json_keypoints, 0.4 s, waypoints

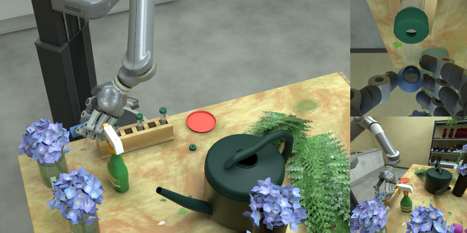R 356 -527 131, -50 -42 -76, 64 -77 0, 29, tips 0 -26 176, 30 23 178, 0 26 179, -30 23 178. Camera 1114 -1486 1378, -30 64 -71, 91 42 0
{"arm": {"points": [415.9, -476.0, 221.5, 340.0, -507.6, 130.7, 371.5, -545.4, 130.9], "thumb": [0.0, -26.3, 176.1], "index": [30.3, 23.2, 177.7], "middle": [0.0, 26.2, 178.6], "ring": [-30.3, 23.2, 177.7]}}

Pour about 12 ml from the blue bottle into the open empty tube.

{"arm": {"points": [420.1, -473.3, 219.2, 345.4, -513.6, 132.6, 367.2, -539.8, 132.7], "thumb": [0.0, -24.6, 175.9], "index": [30.3, 23.0, 177.9], "middle": [0.0, 21.9, 177.1], "ring": [-30.3, 23.6, 177.9]}}
